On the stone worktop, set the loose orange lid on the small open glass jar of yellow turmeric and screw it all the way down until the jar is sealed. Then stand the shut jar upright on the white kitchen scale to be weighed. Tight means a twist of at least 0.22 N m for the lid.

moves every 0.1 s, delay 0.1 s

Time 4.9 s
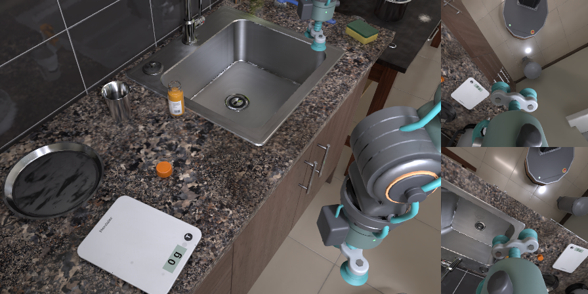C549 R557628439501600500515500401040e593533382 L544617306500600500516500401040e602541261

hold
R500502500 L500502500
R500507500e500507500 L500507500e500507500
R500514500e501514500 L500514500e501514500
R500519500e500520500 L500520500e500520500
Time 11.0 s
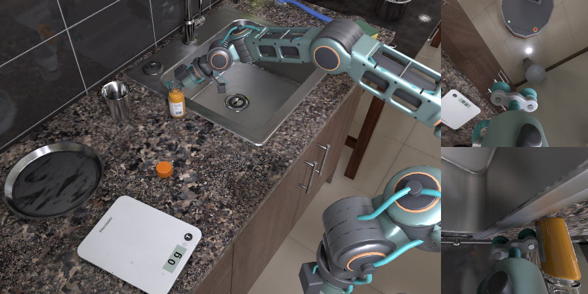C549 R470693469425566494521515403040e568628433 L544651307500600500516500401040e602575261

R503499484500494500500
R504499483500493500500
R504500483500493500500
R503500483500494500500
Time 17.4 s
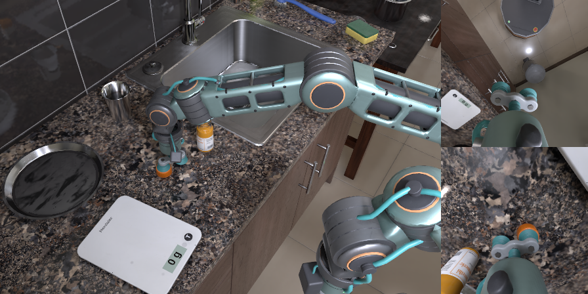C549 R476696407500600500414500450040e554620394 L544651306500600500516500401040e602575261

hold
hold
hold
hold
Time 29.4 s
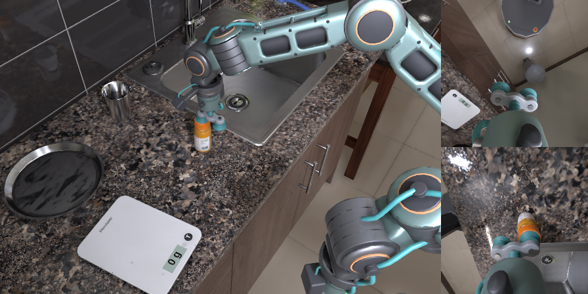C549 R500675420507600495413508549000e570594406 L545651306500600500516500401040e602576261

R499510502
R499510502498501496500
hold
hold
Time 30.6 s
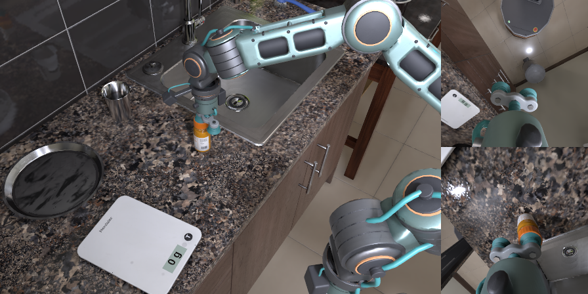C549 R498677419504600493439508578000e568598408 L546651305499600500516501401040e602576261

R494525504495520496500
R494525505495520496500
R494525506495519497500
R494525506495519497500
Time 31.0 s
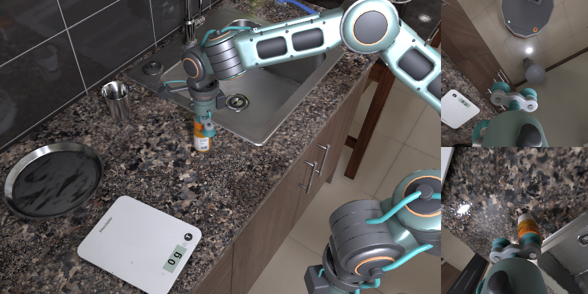C549 R496677418502600492463508593000e568599410 L546651305499600501516501401040e602576261

R494526507494520497500
R494525507494520498500
R495526507494519498500
R496526507494517498500
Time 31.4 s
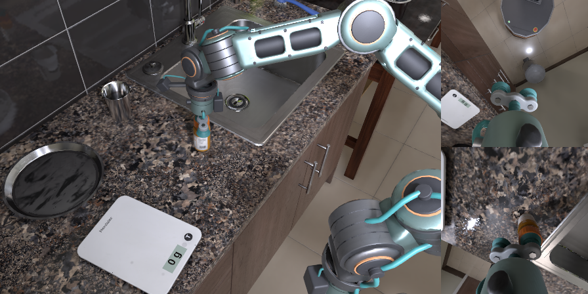C549 R494677418499600492490508599000e567601412 L546651305499600500516501401040e602576261

R497526506494514498500
R497526506495509498500
hold
hold
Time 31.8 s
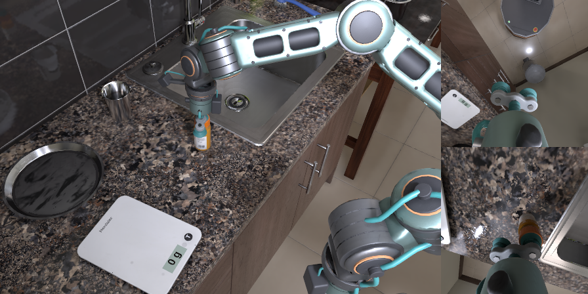C549 R494677418498600492506509599000e567603412 L546651306499600500516501401040e602576261

hold
hold
R499525507
R498525508495503498500
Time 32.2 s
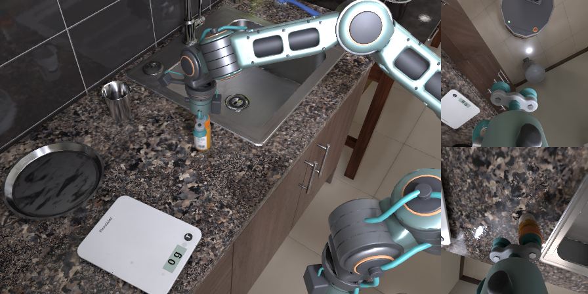C549 R494677418498600492507509599000e567603412 L546651306499600500516501401040e602576261

R497525508495506498500
R497525509495508498500
R497525509495512499500
R496526509495515499500
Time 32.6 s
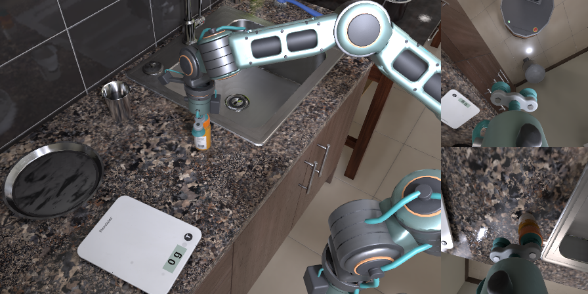C549 R493677419498600491515509599000e566604412 L546651305499600501516501401040e602576261

R497526508495515499500
R497526508495513499500
R498526507495509499500
hold
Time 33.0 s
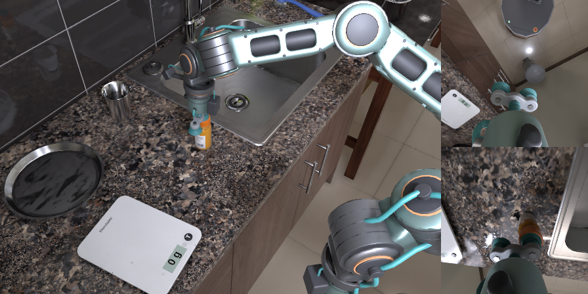C549 R492677419496600492533509594000e566605413 L545651305499600500516501401040e602576261

hold
hold
R499525506493501500500
R498525506491500501500
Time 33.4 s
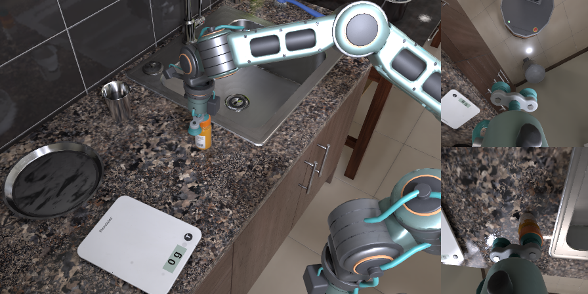C549 R492677419496600492535509593000e566605413 L545651306499600500516501401040e602576261

R497524506490501501500
R497524507490502501500
R496525507492507501500
R495526508494513501500
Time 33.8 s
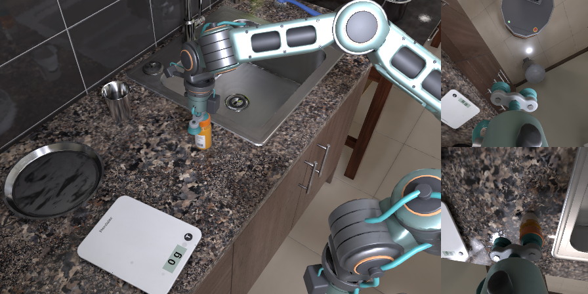C549 R492677419494599486536516592000e566606416 L546651305499600500516501401040e602576261

R495526509495515501500
R495526509495514500500
R496526508495510500500
hold
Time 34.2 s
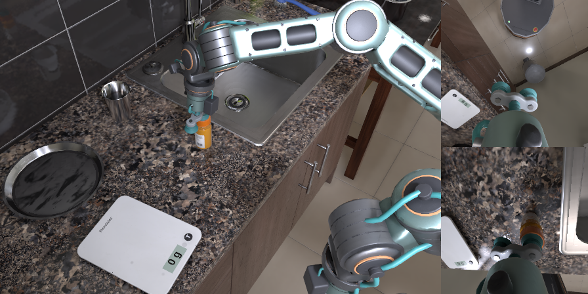C549 R490677420491599487553516583000e567607418 L546651305499600500516501401040e602576261

hold
R498526507498501499500
R499525508502501497500
R500525509505501495500
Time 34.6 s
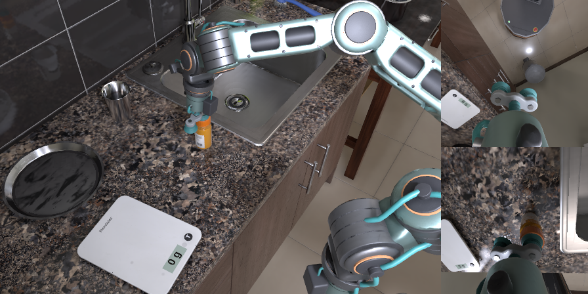C549 R490677420492599489554513583000e566607417 L546651306499600500516501401040e602576261

R500524509506500494500
R501523510506500494500
R501520510505501495500
R502514508502501496500
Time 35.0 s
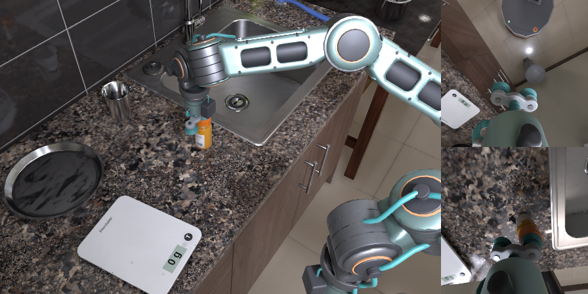C549 R491677421501600502555498583000e562608407 L545651305499600500516501401040e602576261

R503507506501500495500
R502499505500500497500
R501499502
hold
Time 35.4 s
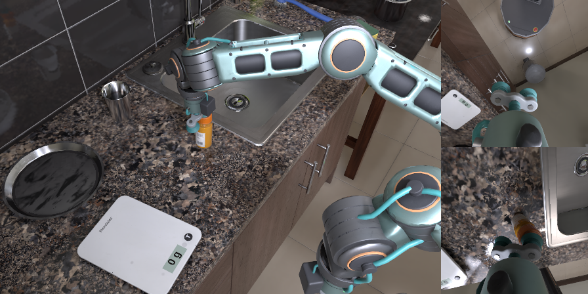C549 R492676423506600505555493583000e560608403 L544651307500600500516500401040e602576262

hold
hold
hold
R500501501500500500500 L499500501
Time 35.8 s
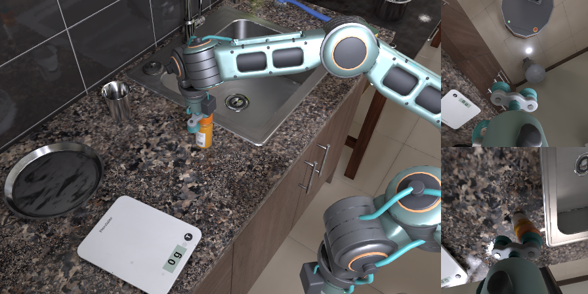C549 R492676423505600504555494583000e561607403 L544651306500600500516500401040e602576261

hold
hold
hold
hold
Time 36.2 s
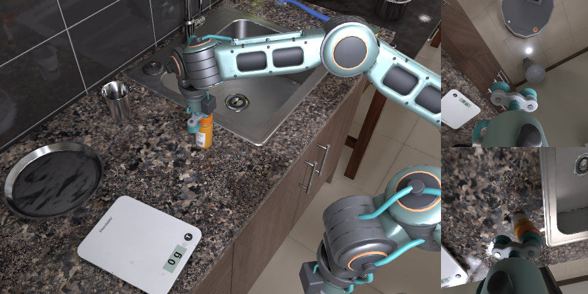C549 R492675423505600504555493583000e561607403 L544651306500600500516500401040e602576262

R499502500500500500540
R498502499
R498501498
R499500498
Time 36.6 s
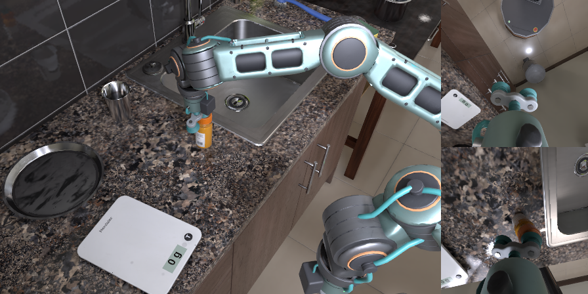C549 R492675422505600505555493583040e561607403 L544651307500600500516500401040e602576262

R499499499499500500500
R499496500498500501500
R500491500498500502500
R500487500498500503500
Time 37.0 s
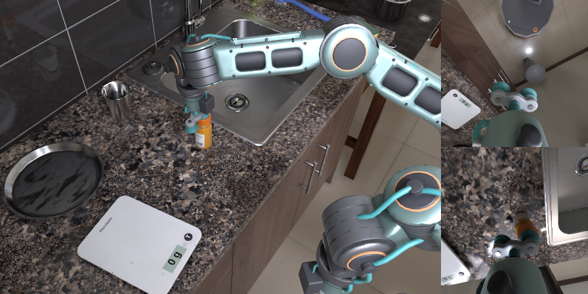C549 R491674422504600503555495583040e561607402 L544651307500600500516500401040e602576262

R500484500498500503500
R501484500498500502500
R500487500
R500492500499500501500
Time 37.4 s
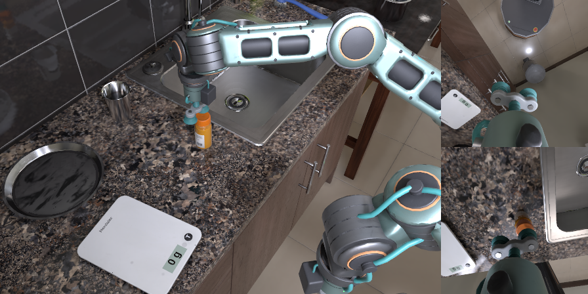C549 R491667422501600500555500583040e563603404 L544651307500600500516500401040e602576262

R500496500
hold
hold
hold
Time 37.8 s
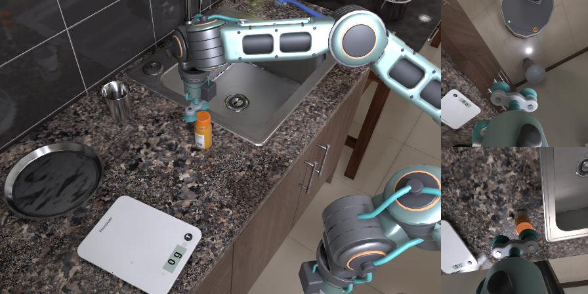C549 R491666422500600499555500583040e564603404 L544651307500600500516500401040e602576262

hold
hold
R501500499
R502501499
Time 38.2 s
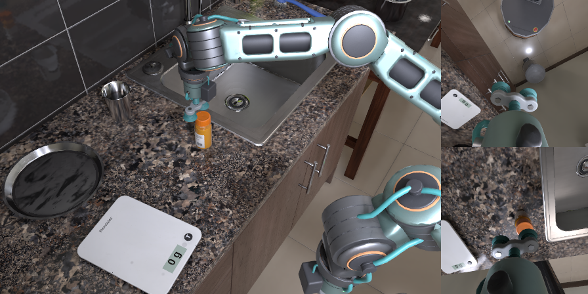C549 R491666422500600500555500583040e564603404 L544651307500600500516500401040e602576262

hold
R501500500
hold
hold
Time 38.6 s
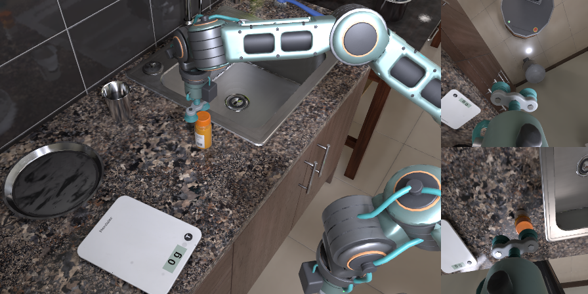C549 R492666422500600499555500583040e564602405 L544651307500600500516500401040e602576262

R500505500
R500510499
R500512499
R500512500500500500460
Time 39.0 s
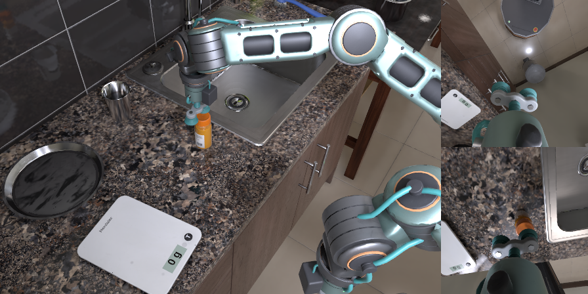C549 R492669421500600499555500583040e564603406 L544651307500600500516500401040e602576262

R500510500
R500508499
R501506500
R501505500
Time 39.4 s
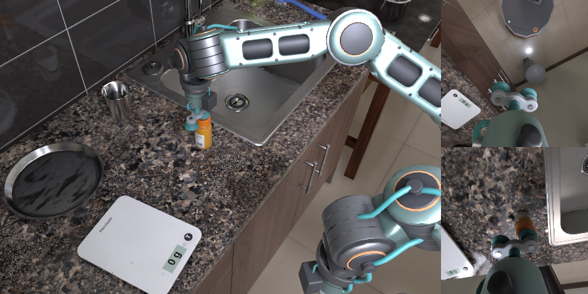C549 R492673421500600500555500583000e564604407 L544651307500600500516500401040e602576262

R500503500
hold
hold
R499503501
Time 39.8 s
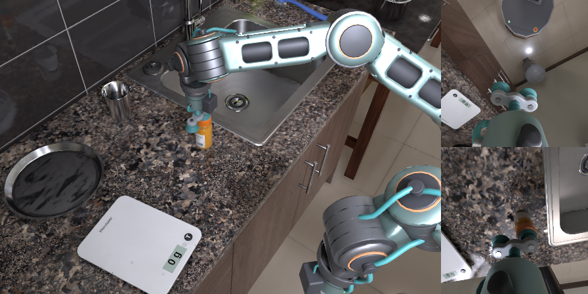C549 R492674421501600502555498583000e563605406 L544651306500600500516500401040e602576262

hold
hold
R499497501
R499490499498499502500
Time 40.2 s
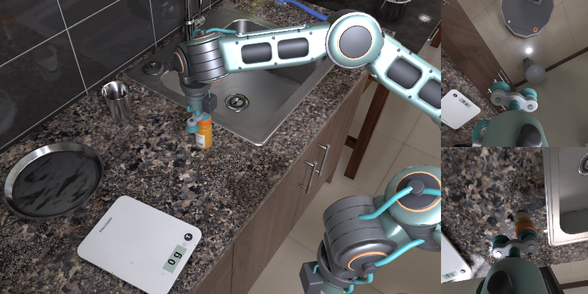C549 R492674421501600502555498583000e563605406 L544651306500600500516500401040e602576262

R499483493498494502500 L500500500
R499479484498488501500
R496479472497480502500
R494481462497472502500
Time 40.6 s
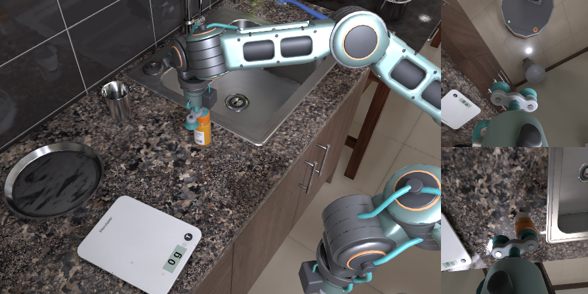C549 R491667417501600502544498590000e564602403 L544651307500600500516500401040e602576262

R494488456498465501500
R495494454498461501500
R496497454497460501500
R496499456497460500500
